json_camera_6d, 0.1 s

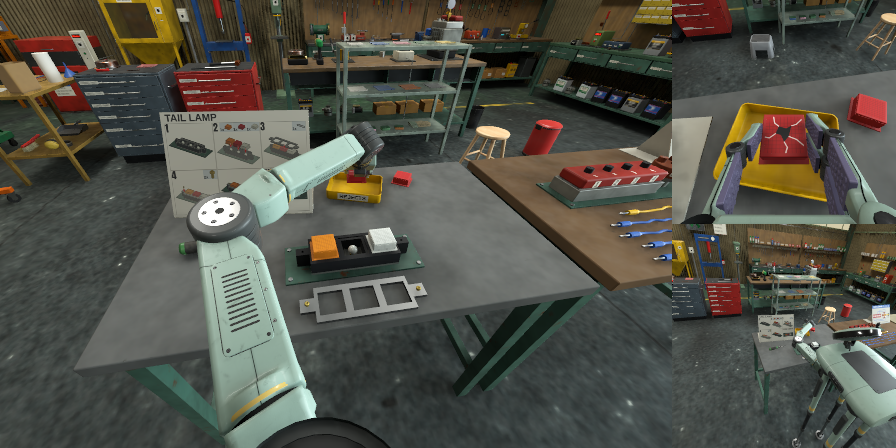R 68 -176 842, 1 5 100, 100 2 -1, 53. Base. Head -7 40. Camera 496, 0 -76 -64
{"arm": {"position": [0.068, -0.176, 0.842], "rotation": [0.017, -0.999, 0.050, 1.000, 0.017, -0.011], "gripper": 0.053}, "base": [0.000, 0.000, 0.000], "head": [-0.115, 0.700]}

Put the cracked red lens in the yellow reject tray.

{"arm": {"position": [0.068, -0.171, 0.846], "rotation": [0.018, -0.999, 0.047, 1.000, 0.018, -0.011], "gripper": 0.049}, "base": [0.000, 0.000, 0.000], "head": [-0.114, 0.700]}
